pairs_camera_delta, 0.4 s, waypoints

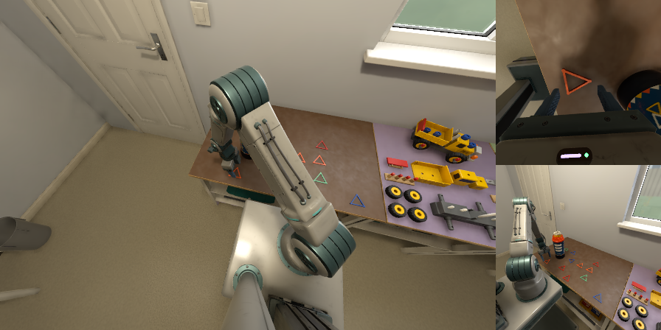R -62 19 852, 20 52 83, 24 -85 47, 73. Base. Camera 1538, 0 -49 -87

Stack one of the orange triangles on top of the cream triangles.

position x=+1 y=+15 z=+25 | base forward=+0 left=+0 turn_left=+0.0
